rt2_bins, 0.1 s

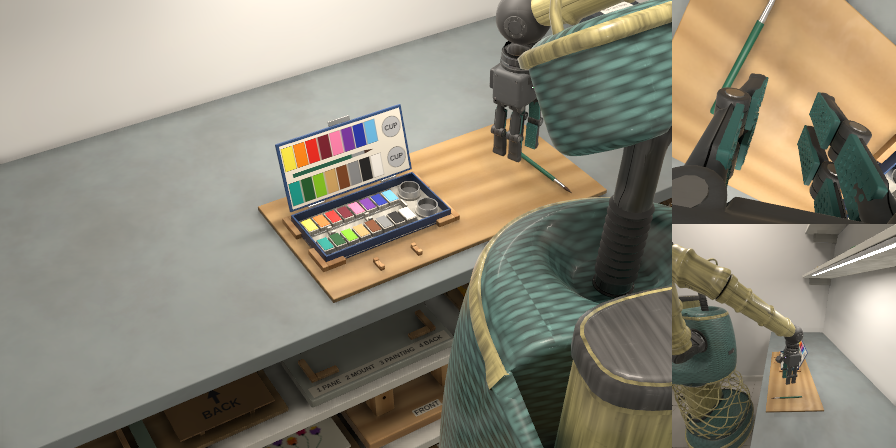R 640 -150 847, -5 -4 -100, -56 83 -1, 38. Camera -638 466 1827, 75 -18 -64, -23 -97 -1

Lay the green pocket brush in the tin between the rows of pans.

0 132 116 125 129 125 116 168
